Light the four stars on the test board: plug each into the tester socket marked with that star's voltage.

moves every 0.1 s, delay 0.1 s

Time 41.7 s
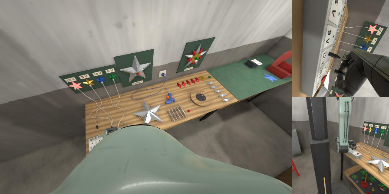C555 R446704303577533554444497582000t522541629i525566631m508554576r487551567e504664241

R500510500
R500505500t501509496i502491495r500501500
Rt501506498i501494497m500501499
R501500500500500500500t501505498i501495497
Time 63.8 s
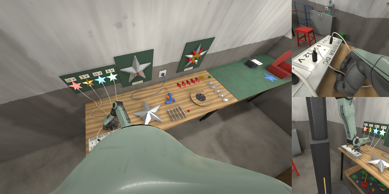C555 R419729315510594467404500471005t523539627i524574629m508553586r487549577e480658273

Rt499500501i500500501m500500496r500500497
Rm500500496r500500497
R501500500t499496502i499503502m500500497r500501497
R502498500t499497502i499502502m500500501r500501500
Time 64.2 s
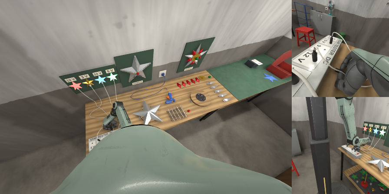C555 R419729315510594467404500471002t523542627i524572629m508553581r487549573e480658273

R503494501500499500500t499495502i499504501m500500504r500500503
R505489502t500498501i500501500m500500509r500499508
R505484502500500499500t500497500i500502500m500500507
R503479502501500498500t500498500m500500503
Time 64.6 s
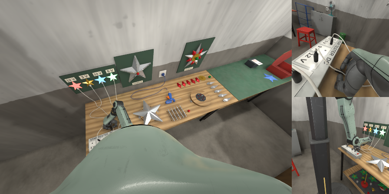C555 R421724316511594467404501470008t522537628i524576630m508552589r487548579e481658272

R497478500501500496500m500500501
R489483496501500494500
R483491493502500493500i500501500
R481502491502500493500
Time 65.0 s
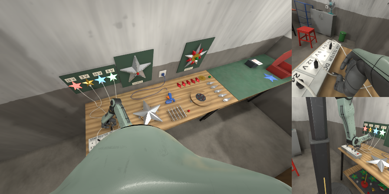C555 R418717315517594470405507471010t522536628i524576630m508552590r487548580e479658272

R484511491502500494500
R491516493502500496500
R497517497502500497500
R502515499
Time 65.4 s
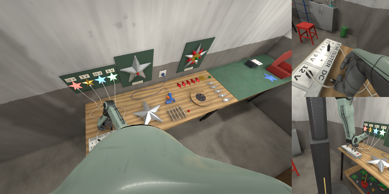C555 R413722312525593472406516471010t522535628i524577630m508552590r487548580e476658271

R504511502
R507506504500500501500
R508502505499500502500
R509502505499500503500
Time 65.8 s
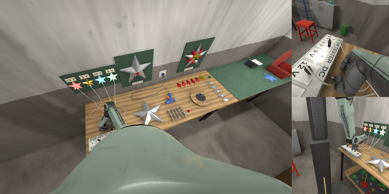C555 R415726313525593473406517471010t522536628i524577630m508552590r487548580e477657272

R509504505499500504500
R508506504497500507500
R506508503496500509500t498498502
R504510502497500508500t498497504
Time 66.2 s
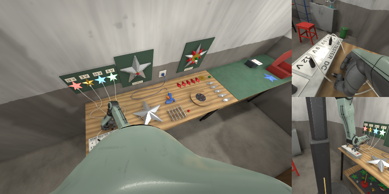C555 R418727315517594470405508470007t524538625i524577630m508552590r487548580e479658273

R503510500498500506500t497496505
Rt496493507
R501510498t495492508
Rt495490508
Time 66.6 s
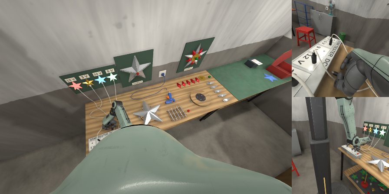C555 R418727316510594468404500470005t525541624i524577630m508552590r487548580e480658274

Rt494489509
Rt493488509
Rt493488509
Rt492487509
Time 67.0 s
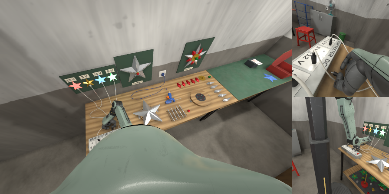C555 R418726316510594468404500470006t524540625i524577630m508552590r487548580e480658274

Rt492486509
R502509498t492485509
R502503498499501500500t492485509
R502501499t492487507
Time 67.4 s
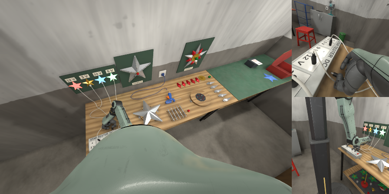C555 R418725316510594469404501471013t522533630i524577630m508552590r487548580e480658273

R503503500
R503500501t503506497
R505500501t506510495
R504502501
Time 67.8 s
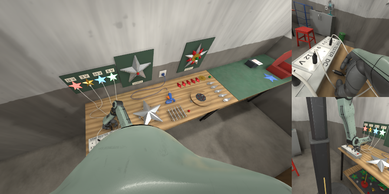C555 R420726315510594468404500471015t519531631i524577630m508552590r487548580e481658273

R502506501t503505497
R500507501
R500507500
R500504500
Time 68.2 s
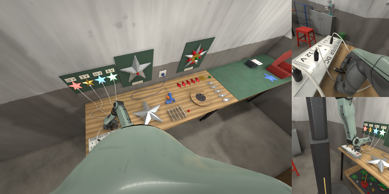C555 R421728316510594467404500471010t523536628i524577630m508552590r487548580e481658273

R500503499
hold
hold
R498502498i499500501
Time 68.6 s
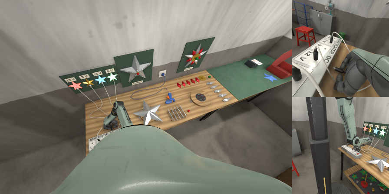C555 R420729316510594468404500471010t523536628i524577630m508552590r487548580e481658273

R496501498t499499501
R496502498
R498503499
hold
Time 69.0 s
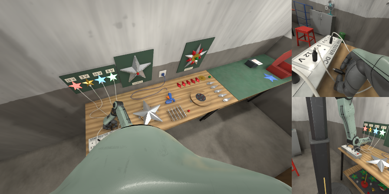C555 R419728316510594468404500471010t523535628i523576630m508552590r487548580e480658274

hold
R500501499
R499498499i499502501
R497492499t499500501
R495485498
R493478494501501501500t500501500i500499499
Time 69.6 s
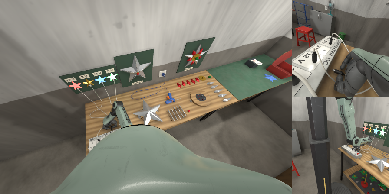C555 R419726315510594468404500471011t522535629i523578631m508552590r487548580e481658272

R491474488502503502500
R492474480503505503500
R493475473505506505500
R495475469505507506500
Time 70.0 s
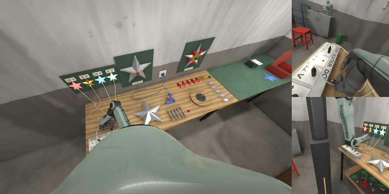C555 R415715309505596472403498477010t522536629i523577630m508552590r487548580e486662261

R498472466505507507500
R499470465505508507500
R497468463507508507500
R494468462509508506500
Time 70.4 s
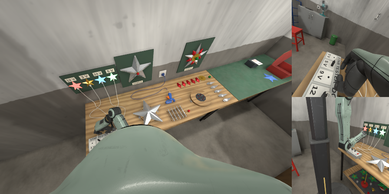C555 R413701293491598483401489489010t522536629i523577630m508552590r487548580e497664243

R491470466512509504500
R488475472514509502500
R487482480514508500500
R487488487514507499500
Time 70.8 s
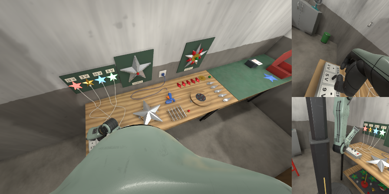C555 R408691282488599501401488498010t522536629i523577630m508552590r487548580e508663233

R487494492515507498500
R487498494516506497500
R487501496517506496500
R488504498517506496500
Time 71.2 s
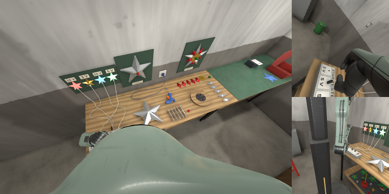C555 R402688280495596529401492507010t522536629i523577630m508552590r487548580e511663236

R489507499517506496500
R490508500517506495500
R490509501518506495500
R491510501518505496500
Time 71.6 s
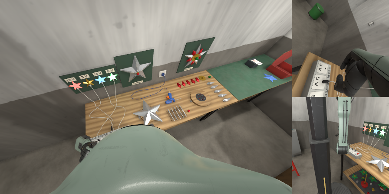C555 R398691280505585553401497515010t522536629i523577630m508552590r487548580e508664240

R491510501517505496500
R491511501517506495500
R491512501518506495500
R491512501518506496500
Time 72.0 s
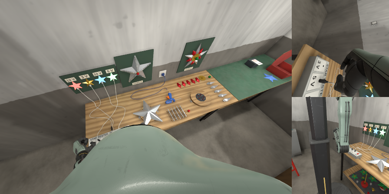C555 R395696282516567572403498523010t522536629i523577630m508552590r487548580e501664242

R492512502517506496500
R492512502517506495500
R492512502516505495500
R493512501515504496500
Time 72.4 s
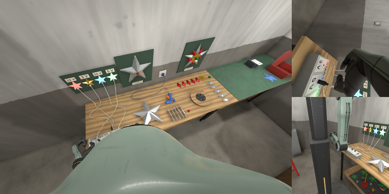C555 R391700283527545585405498531010t522536629i523577630m508552590r487548580e490664241

R495514500512503498500
R496515499508502499500
R498513500
R500510501
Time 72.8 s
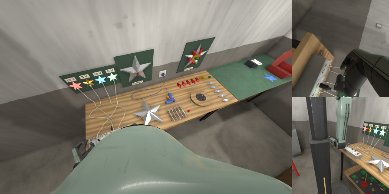C555 R390705283531533589406496534010t522536629i523577630m508552590r487548580e484663239

hold
R500502500500500500500
hold
hold
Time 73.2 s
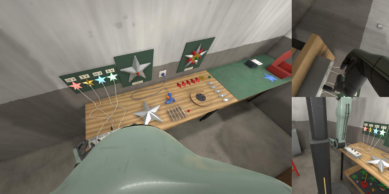C555 R390707283531533589406496534010t522536629i523577630m508552590r487548580e483663239

hold
hold
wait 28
R501498501497500499500
R502495503494500499500
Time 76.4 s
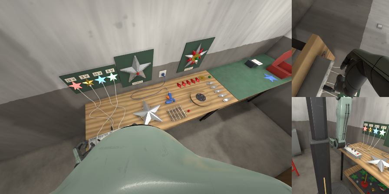C555 R390706284531535588406498534010t522536629i523577630m508552590r487548580e484663239

R503490505490499499500
R504487507486497499500
R505485508483496499500
R506484509483496500500
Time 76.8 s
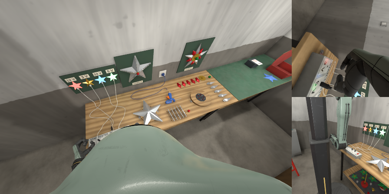C555 R391702286528551581405505530010t522536629i523577630m508552590r487548580e490664241

R507484510483496500500
R508486511483495500500
R508488513483495500500
R509490514483496500500
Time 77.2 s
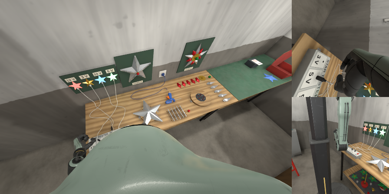C555 R395696291523573565403513520010t522536629i523577630m508552590r487548580e495664242

R510491515483496500500
R511493515483495500500
R511496516483495500500
R511497517483495501500
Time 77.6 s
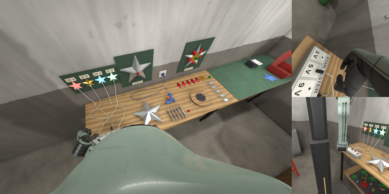C555 R400694297518587545402516508010t522536629i523577630m508552590r487548580e495664243

R512499517483495501500
R512500517483495501500
R512502517483495501500
R513503518483494501500
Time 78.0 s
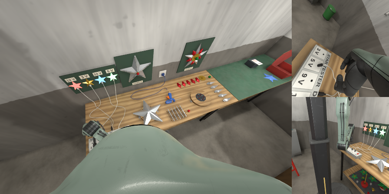C555 R405695303513596523401515496010t522536629i523577630m508552590r487548580e491664246

R514505518482494501500
R514506517483495501500
R513508517483495500500
R514510516483494500500
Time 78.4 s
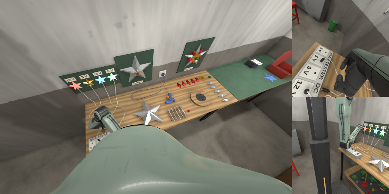C555 R410698309511599501402511485010t522536629i523577630m508552590r487548580e486663255

R514512515483494501500
R514514514483494501500
R513517513484495501500
R512520511487495500500
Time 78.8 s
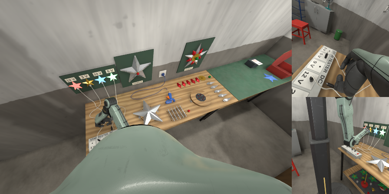C555 R416704314510597477404504474010t522536629i523577630m508552590r487548580e482660267

R508523507491497499500
R505524504495498498500
R502521502
R501515500
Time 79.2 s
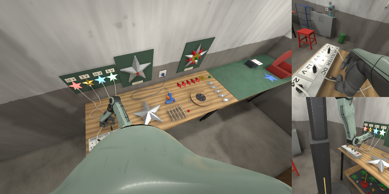C555 R419714316513594468405503470010t522536629i523577630m508552590r487548580e480658273

R500507500501500499500
hold
hold
hold
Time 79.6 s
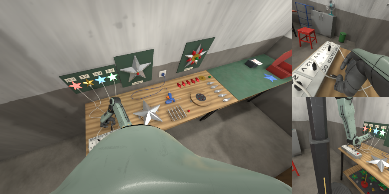C555 R419716316514594468405504470010t522536629i523577630m508552590r487548580e480658273

hold
R496502497501500498500
R491505494502500496500
R488510492502500494500
R487514491502501493500
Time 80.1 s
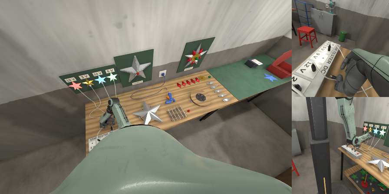C555 R416718314519594470405510470010t522536629i523577630m508552590r487548580e478658272

R491516492502500494500
R496516495502500496500
R501513499
R505509501
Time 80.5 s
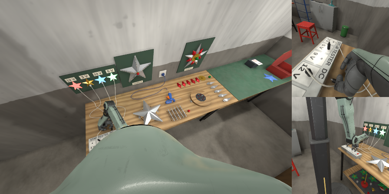C555 R414724312525593472406517471010t522536629i523577630m508552590r487548580e476657272

R508505503500500502500
R509502505499500504500
R510500506498500506500t500499500
R510500506498500507500
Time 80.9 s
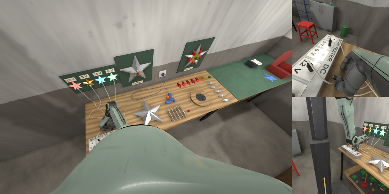C555 R417726314521593471405513471009t523537628i523577630m508552590r487548580e478658272

R509501505497500507500
R507503504497500507500t499498501
R504506502498500505500
R501508500499500503500t498498502
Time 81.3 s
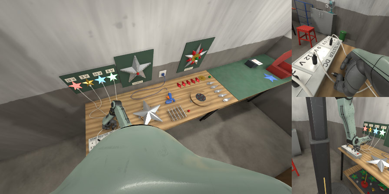C555 R420726316512594468405502470009t523536627i523577630m508552590r487548580e480658273

R499508500t499499501
R499504500t500501500
R500503499t500501500
hold
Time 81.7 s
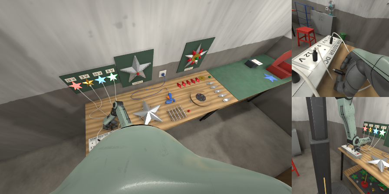C555 R419728315510594468404500470010t523535628i523577630m508552590r487548580e480658274

hold
hold
hold
Rt499504501i500496501
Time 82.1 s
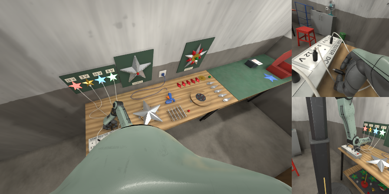C555 R419728315510594468404500470010t523535628i523577630m508552590r487548580e480658274

hold
Ri500495500
Rt500502500i501495500
Ri501495500
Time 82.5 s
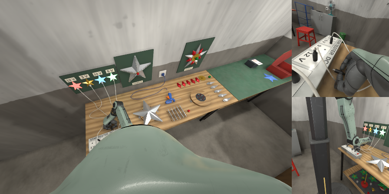C555 R419728315510594468404500470004t523539628i524572631m508552590r487548580e480658274

Rt499502500i500495500
Rt499503500i500495500
Rt499501500i500498499
Rt500505498i501495497m500500497r500500497
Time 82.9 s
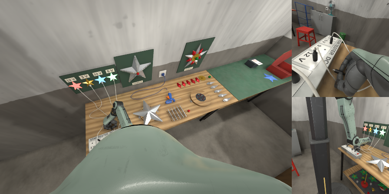C555 R419728315510594468404500470001t523540628i524568631m508552590r487548580e480658274

Rt501509497i502491496m500499496r500500496
R500502500i502491496
Rm500500496r500500496
Rm500500496
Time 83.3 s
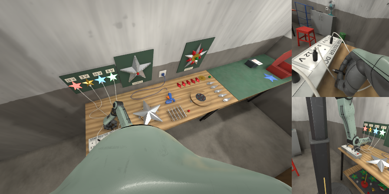C555 R419729315510594468404500470000t523541628i525567630m508552586r487548576e480658274

Rm500500496r500500497
Rm500500496r500501497
R500500499
R500498499m500500496r500501497
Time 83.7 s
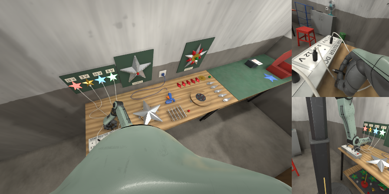C555 R419728315510594468404500470000t523541628i525567630m508552580r487549571e480658274

R498493499
R495485499t500507497i500493497m500501497r500501497
R491477495501500500500t500504498i500496498
R487472491502501501500t500504499m500502499r500502499
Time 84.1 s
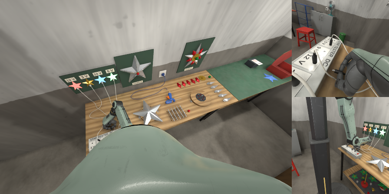C555 R418724315510594468404500470000t522541628i525567631m508553577r487550568e481658272

R487470484503503501500i501495498
R490470479505504502500t501506498i501494497
R493469475506504503500t501507497i501493497
R496467472506505504500t501508497i501492496r500500499
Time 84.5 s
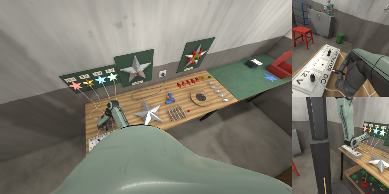C555 R412709306506597475403500475000t522541629i525567631m508554576r487552568e485662261

R498466471506505505500t501509496
R499465469507505505500t501510496i502491495
R499463466507505505500
R497462465509506505500
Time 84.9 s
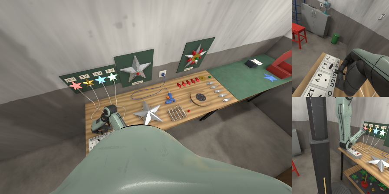C555 R411693293497599486402495483000t522542629i525566631m508554576r487552567e493664247

R494464467512507504500
R492469471513508503500
R491475477514508503500
R491484484515508502500
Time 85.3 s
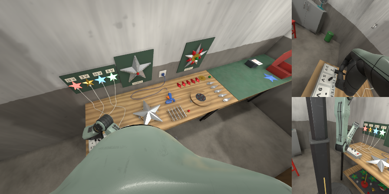C555 R408681283493600504401493492000t522542629i525566631m508554576r487552567e502664238

R490492489516507500500
R489499493516507499500t501508497i501492496
R488504496517507498500t501507497i501493496
R489509498517507497500t501504498i500495498
